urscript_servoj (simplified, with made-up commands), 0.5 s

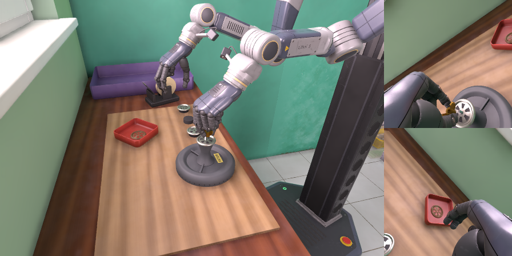R joints 13 18 -3 95 8 -76 -11, 531 -260 159, 1 1 -100, 100 1 1, 57, tips 15 10 124, 24 83 125, 6 83 125, -10 40 66, -22 40 60. L joints -68 45 71 76 -38 -56 -6, 555 -11 131, 0 0 -100, -99 10 0, 0, tips 15 -37 124, 16 -58 125, 7 -45 63, -10 -43 56, -22 -42 51. Torso joints 703. Base. Camera 841 435 477, -40 -74 -54, -88 48 -1
right: servoj([0.2355, 0.3068, -0.0481, 1.6612, 0.1427, -1.3261, -0.1843])
right: rq_move(103)
right: set_thumb([0.015, 0.010, 0.124])
right: set_index([0.024, 0.083, 0.125])
right: set_middle([0.006, 0.083, 0.125])
right: set_ring([-0.010, 0.040, 0.066])
right: set_little([-0.022, 0.040, 0.060])
left: servoj([-1.1799, 0.7899, 1.2395, 1.3229, -0.6703, -0.9735, -0.1014])
left: rq_move(254)
left: set_thumb([0.015, -0.037, 0.124])
left: set_index([0.016, -0.058, 0.125])
left: set_middle([0.007, -0.045, 0.063])
left: set_ring([-0.010, -0.043, 0.056])
left: set_little([-0.022, -0.042, 0.051])
set_torso([0.703])
set_base([0.000, 0.000, 0.0000])

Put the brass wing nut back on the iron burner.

right: servoj([0.2539, 0.3145, -0.0366, 1.6573, 0.1448, -1.3337, -0.2042])
right: set_ring([-0.010, 0.040, 0.065])
right: set_little([-0.022, 0.040, 0.059])
left: servoj([-1.1915, 0.7915, 1.2340, 1.2961, -0.6919, -0.9565, -0.0621])
left: rq_move(255)
left: set_thumb([0.016, -0.051, 0.120])
left: set_index([0.018, -0.045, 0.119])
left: set_middle([0.006, -0.045, 0.063])
left: set_ring([-0.010, -0.043, 0.055])
left: set_little([-0.021, -0.041, 0.052])
